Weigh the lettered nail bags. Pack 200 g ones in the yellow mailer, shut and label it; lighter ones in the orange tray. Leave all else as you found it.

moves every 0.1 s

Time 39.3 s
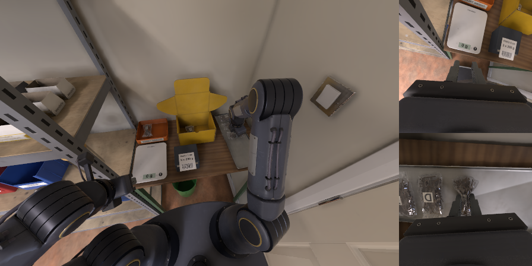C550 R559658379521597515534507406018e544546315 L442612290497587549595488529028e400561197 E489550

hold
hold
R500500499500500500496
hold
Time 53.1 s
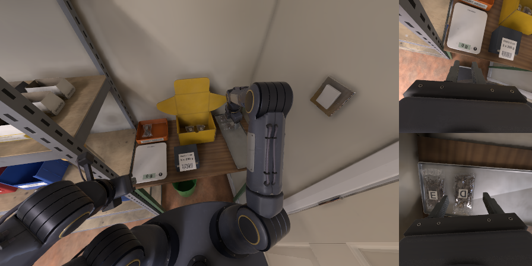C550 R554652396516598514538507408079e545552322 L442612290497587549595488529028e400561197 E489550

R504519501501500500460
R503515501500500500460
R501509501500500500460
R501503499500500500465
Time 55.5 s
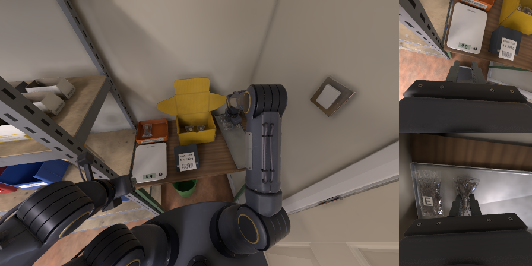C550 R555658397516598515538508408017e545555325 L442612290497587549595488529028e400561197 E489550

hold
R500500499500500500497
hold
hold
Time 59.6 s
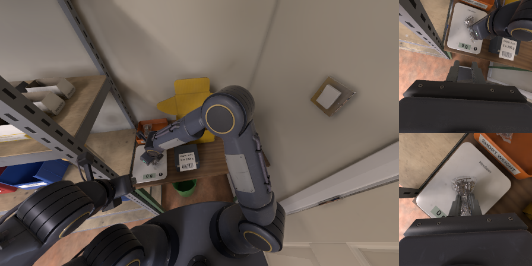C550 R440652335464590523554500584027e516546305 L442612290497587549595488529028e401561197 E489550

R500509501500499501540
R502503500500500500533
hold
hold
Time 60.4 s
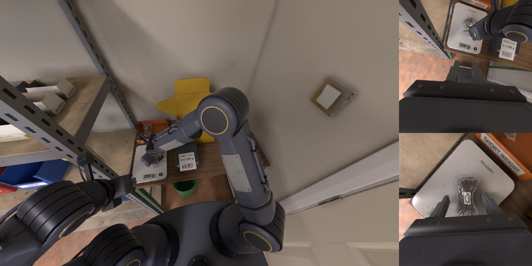C550 R440655336463590523553500585075e515547305 L442612290497587549595487529028e401561197 E489550

hold
R502499500
hold
hold
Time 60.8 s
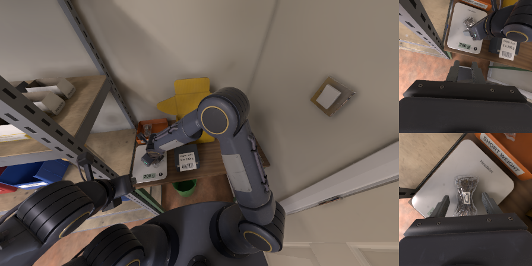C550 R440655336463590523553500585075e515547305 L442612290497587549595487529028e401561197 E489550

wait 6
R501499500500500500460
R501499500500500500460
R501500499500500500460
hold
R501499499500500500460
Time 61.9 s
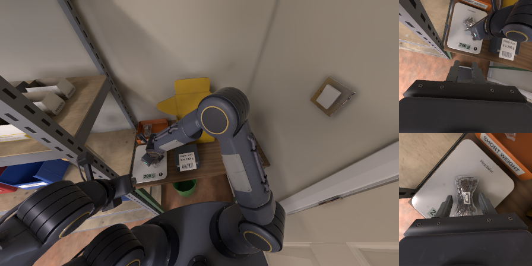C550 R440655336463590523553500585052e515547305 L442612290497587549595487529028e401561197 E489550

R501499500500500500463
hold
hold
hold
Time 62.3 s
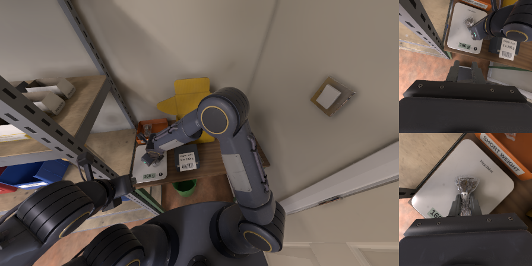C550 R440655336464590523553500585018e515547306 L442612290497587549595487529028e400561197 E489550

hold
R502494500
R504484500500500501496
R508474506500502501500
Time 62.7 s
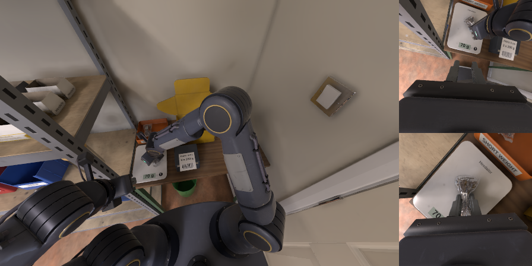C550 R441652336463590523553500585017e517546305 L442612290497587549595487529028e401561197 E489550

R515467518500508500500
R520465529500512500500
R523467536500514500500
R525471538500514500500
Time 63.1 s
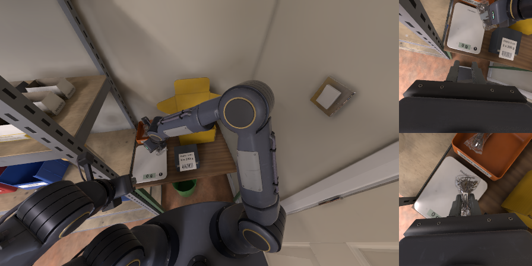C550 R448638347467590528565500576017e527542305 L442612290497587549595487529028e400561197 E489550

R526472540500515500500
R526474539500514500500
R528475539499514500500
R533478539500515500500
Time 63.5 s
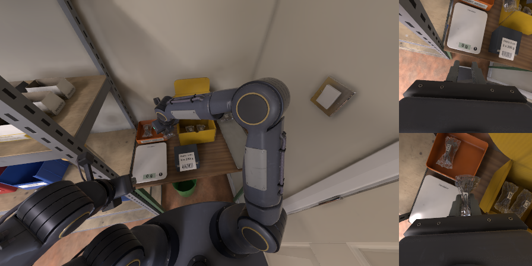C550 R459627364474590533580501560017e533541305 L442612290497587549595487529028e400561197 E489550

R537483537500515500500
R541490532500514500500
R545499526500514500500
R547510519500515500500
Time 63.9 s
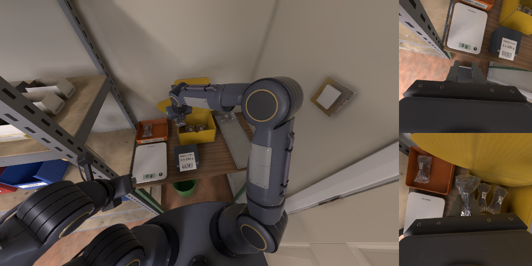C550 R476624379481591538591501542017e539540306 L442612290497587549595487529028e400561197 E489550

R546521512500515500500
R540530508500514500500
R531538507500512500500
R522542506500510499500
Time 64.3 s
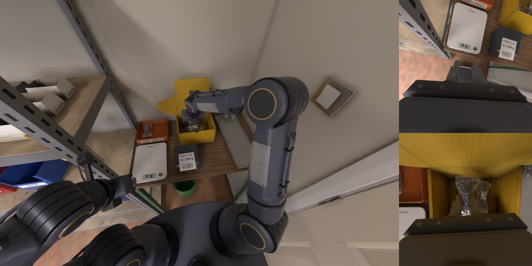C550 R492636383489591540598501522017e540541308 L442612290497587549595488529028e400561197 E489550

R512537505
R505531502500501500524
R502523502
R501515500500500500529
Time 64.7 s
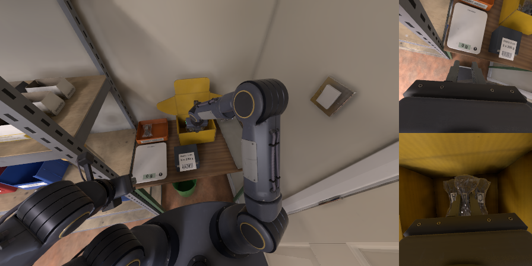C550 R496650385492591541598501518017e535546313 L442612290497587549595488529028e400561197 E489550

hold
R500501499
hold
hold
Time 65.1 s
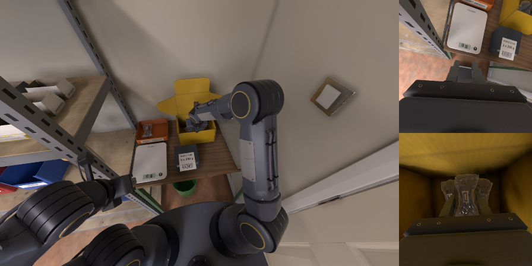C550 R495652386492591541598501518046e534546314 L442612290497587549595488529028e400561197 E489550

hold
hold
R501489497499502501500e508496497
R502477496498504501500e513492492
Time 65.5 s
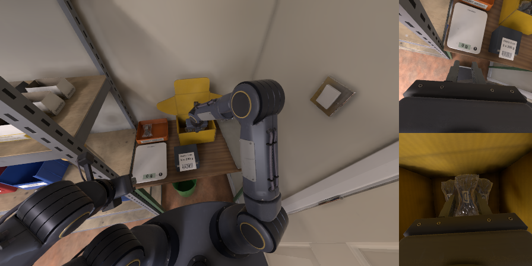C550 R496650385492591540599501517046e535546313 L442612290497587549595488529028e400561197 E489550

R506462496497509502500
R512454495496513503540
R520452495495514504540
R528453497494515505540
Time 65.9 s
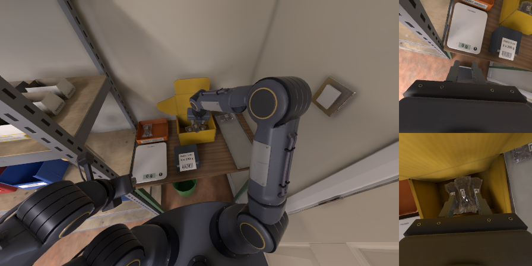C550 R500633384494593537600506500046e543540306 L442612290497587549595487529028e400561197 E489550

R535459500494515504540
R539464501494514504533
R543468502494515504500
R546470503494515504500
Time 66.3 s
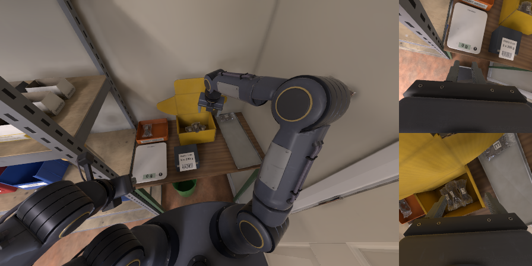C550 R516617384495595529597512478090e552537300 L442612290497587549595488529028e400561197 E489550

R547473504494515504500
R546475506494514504500
R547475511494515504500
R543479517495515504500
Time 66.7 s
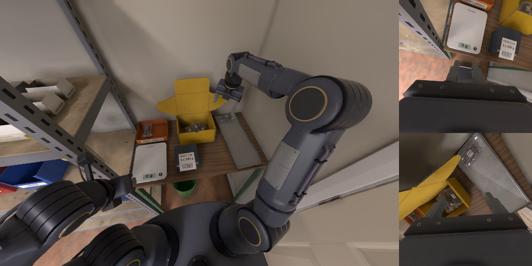C550 R536606387495597522589515456090e558537300 L442612290497587549595488529028e400561197 E489550

R540485527495515503500
R532494534494514503500
R522508540494515504500
R512523540495515504500
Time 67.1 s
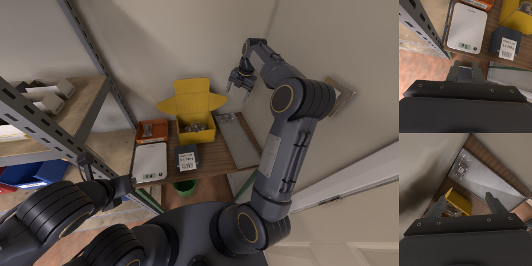C550 R549603401493599514576514437090e557546314 L442612290497587549595488529028e400561197 E489550

R505537532495515504500
R501545521495515504500
R499551511495515504500
R497551504495514503500
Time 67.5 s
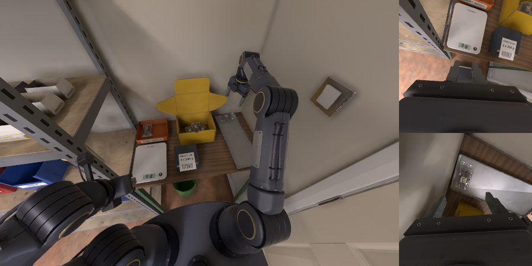C550 R550622411490599508559512420090e555560328 L442612290497587549595488529028e400561197 E489550

R496551501496512503500
R496548500498509502500
R498538500499504501500
R499527500
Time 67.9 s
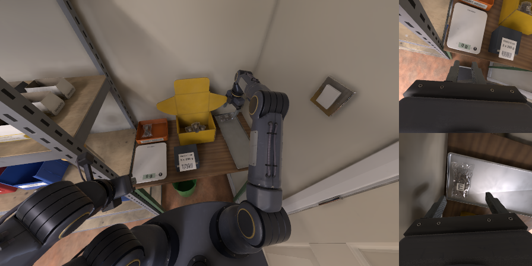C550 R549642412488599504548510413090e555566333 L442612290497587549595488529028e400561197 E489550

R499514499
hold
hold
hold
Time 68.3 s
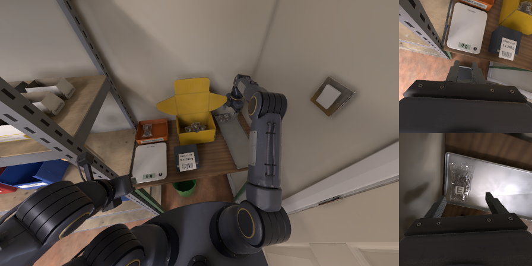C550 R549646412488599505548510413090e555567334 L442612290497587549595488529028e400561197 E489550

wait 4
R499499499
hold
hold
hold
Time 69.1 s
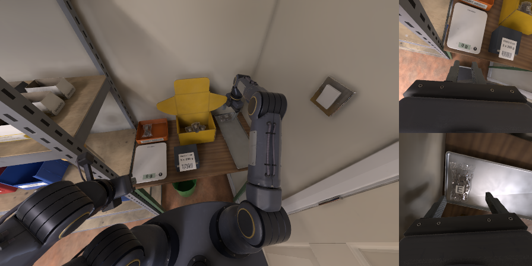C550 R548646412488599505548510413090e554567334 L442612290497587549595488529028e400561197 E489550

R501508499500501500500
R501517500
R501522500
R500520500501500501460
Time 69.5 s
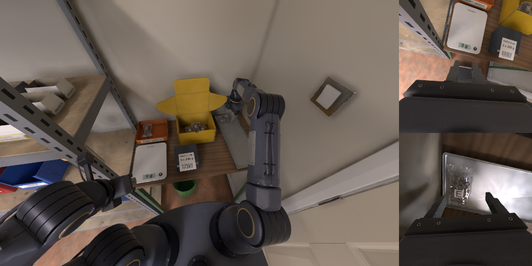C550 R548652412488599505547510412090e554569335 L442612290497587549595488529028e400561197 E489550

R499518499501500501460
R499515499500500500460
R500509500
hold
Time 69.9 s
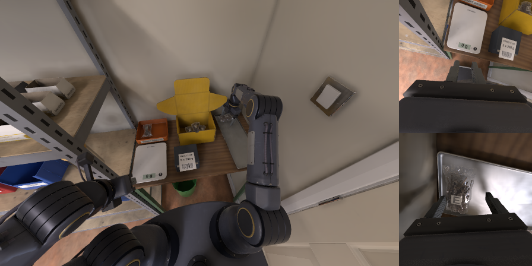C550 R548658412487599505547511412090e555572336 L442612290497587549595488529028e400561197 E489550

hold
R500500498
hold
R500500498500500500460
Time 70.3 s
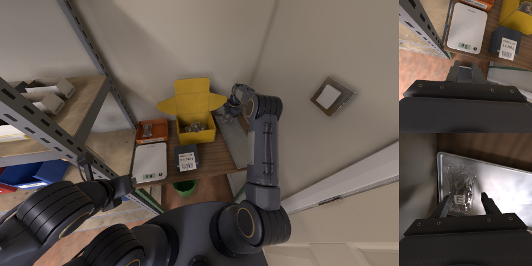C550 R548659412487599505547511412063e555572336 L442612290497587549595488529028e400561197 E489550

R501500499500500500460
R501500499500500500490
R501500499500500500490
R501500498500500499490
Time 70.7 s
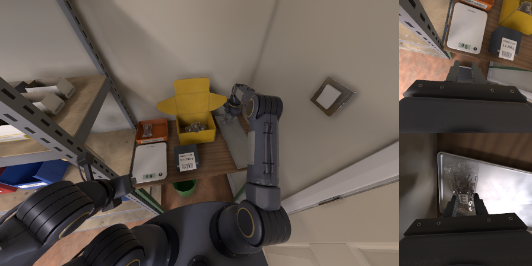C550 R548659412487599505547511413042e555571336 L442612290497587549595488529028e400561197 E489550

R500500499500501499490
R500500499500500500490
R501500499499500500490
R501500499499500500490
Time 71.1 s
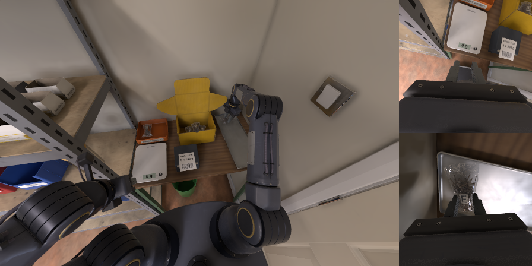C550 R548658412487599505547511412031e555571336 L442612290497587549595488529028e400561197 E489550

R500500499500500500490
R500500498500500500490
R501500499500500500490
R501500499500500500490
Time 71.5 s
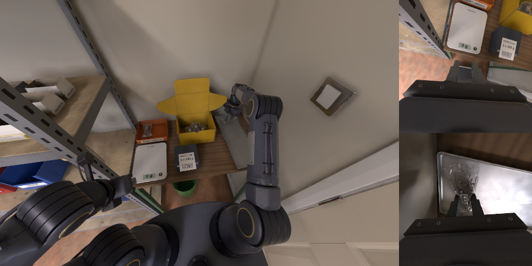C550 R548658412487599505547511412023e555571336 L442612290497587549595488529028e400561197 E489550

hold
hold
hold
hold
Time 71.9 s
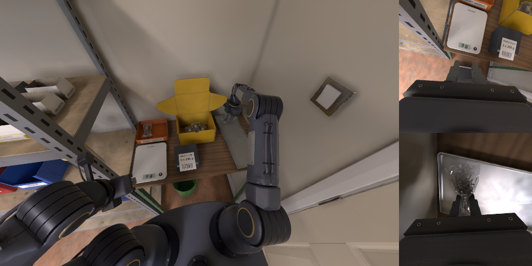C550 R548658412487599506547511412016e555571336 L442612290497587549595488529028e400561197 E489550

hold
hold
R501489498
R501476498
R501459499
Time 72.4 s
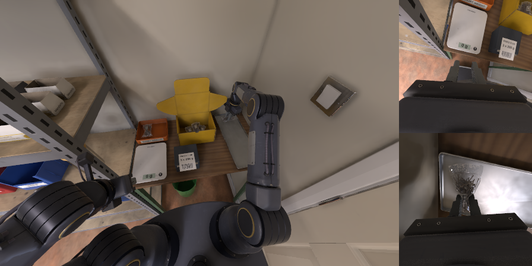C550 R548654412487599505547511412016e555569335 L442612290497587549595488529028e400561197 E489550

R502448498500499500500
R501444493500496499500
R500446485501492499500
R499453473502487499500
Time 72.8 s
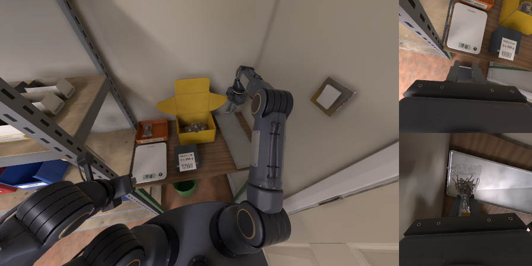C550 R549632409488599505552511415016e555560329 L442612290497587549595488529028e400561197 E489550

R499463462503483499500
R497474453503481499500
R496485447502481499500
R493494445502481499500
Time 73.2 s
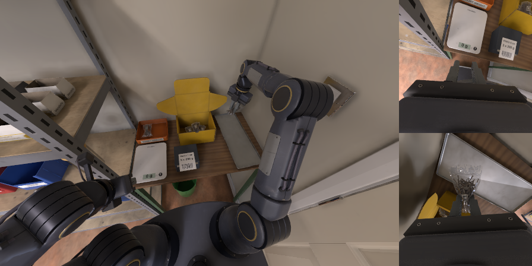C550 R548621391488599506572513432016e560545311 L442612290497587549595488529028e400561197 E489550

R489498446502481499500
R480499449502481499500
R471499453502481498500
R463499458503481498500
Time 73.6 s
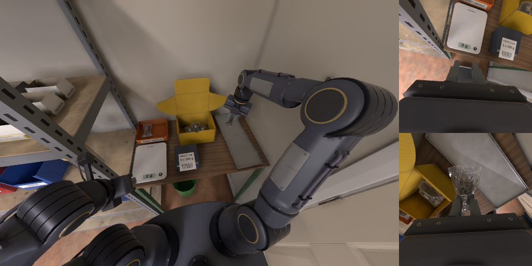C550 R539621369488599506589514456016e564536294 L442612290497587549595488529028e400561197 E489550

R459499465503482499500
R455499470502482499500
R453500474502482499500
R450500477502481499500
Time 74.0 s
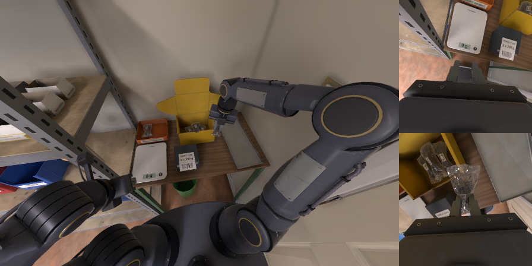C550 R520621356488599507598513482016e563534289 L442612290497587549595488529028e400561197 E489550

R449500480502481499500
R448500482503481499500
R448500485503482499500
R447500486502481500500
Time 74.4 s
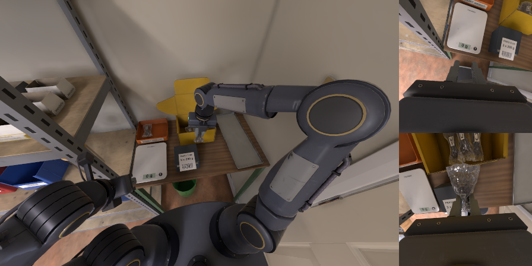C550 R498621349488599508599511510016e556534292 L442612290497587549595488529028e400561197 E489550

R447500487502481500500
R447500487503482499500
R447500486503482499500
R446500486503481499500
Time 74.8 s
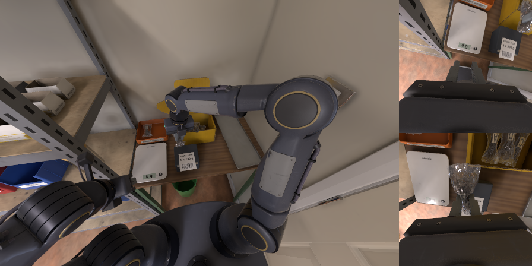C550 R475622343488599508592509537016e544536298 L442612290497587549595488529028e400561197 E489550

R448501487503481499500
R449506487503481500500
R450513487503481500500
R457524491503482500500
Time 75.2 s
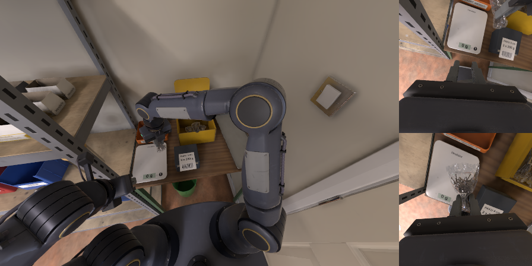C550 R453625338487599508579505562016e528541303 L442612290497587549595488529028e400561197 E489550

R463535493503481499500
R476543497503482499500
R484547498503483500500
R493541500502488500500
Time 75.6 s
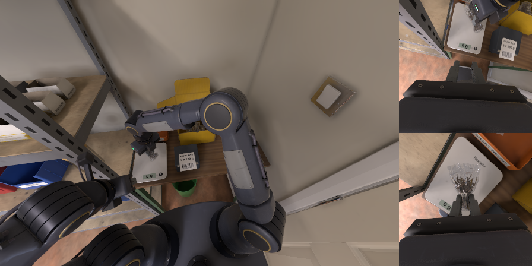C550 R441643336487599508559501580016e515550309 L442612290497587549595488529028e401561197 E489550

R498532501501493500540
R500523501501497501540
R501516500500499501540
R501508499500500500540
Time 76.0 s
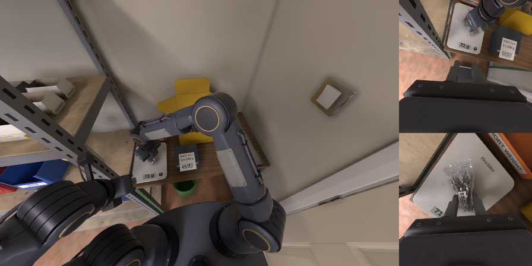C550 R439654337486599508554500584039e511554312 L442612290497587549595488529028e401561197 E489550

R502502499500500500536
hold
hold
hold
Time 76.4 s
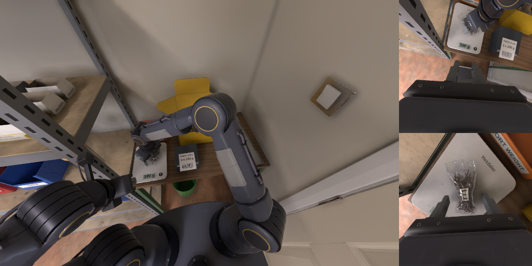C550 R440655336486599508553500584075e511554313 L442612290497587549595487529028e401561197 E489550

hold
hold
hold
hold
R502500500
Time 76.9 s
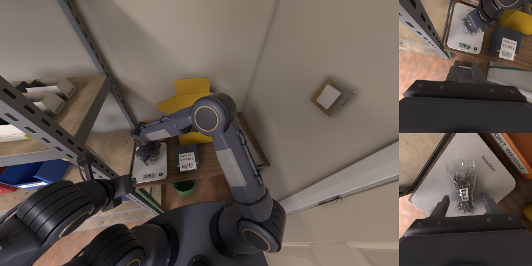C550 R440655336486599508554500584075e511554313 L442612290497587549595487529028e401561197 E489550

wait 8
R501499499500500500460
R501499499500500500460
R501499499500500500460
hold
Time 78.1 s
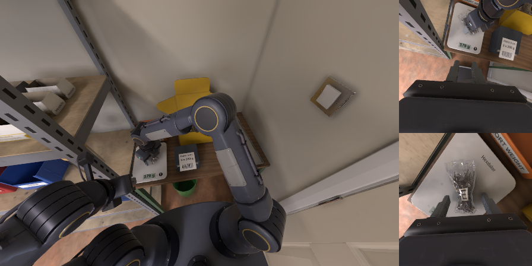C550 R440655337486599508554500584065e511554313 L442612290497587549595487529028e401561197 E489550

R501499500500500500460
R501499500500500500460
R502499499500500500471
hold
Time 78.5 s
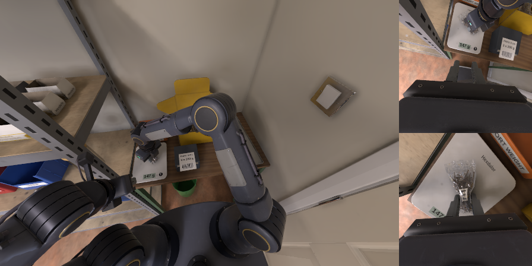C550 R440655336487599508554500584019e511554313 L442612290497587549595487529028e401561197 E489550

hold
R501499500
hold
R501490501501503501497
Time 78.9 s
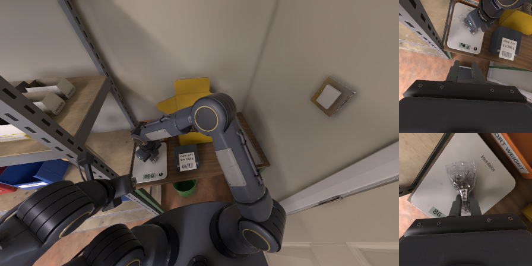C550 R440655337487599508554500584017e511554313 L442612290497587549595487529028e401561197 E489550

R501479503502506501500
R500472515503511501500
R498471530503515501500e503497499
R498474540503518502500e499503504
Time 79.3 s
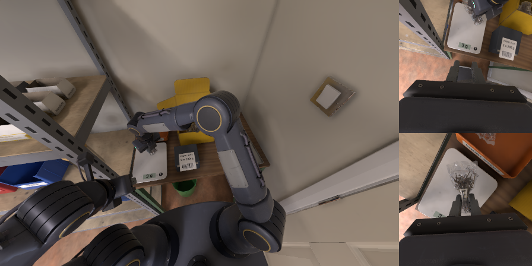C550 R439644346487598514568498573017e512552311 L442612290497587549595487529028e401561197 E489550

R498480545504519502500
R498487547504519502500
R497492547504518502500
R498500547505518502500
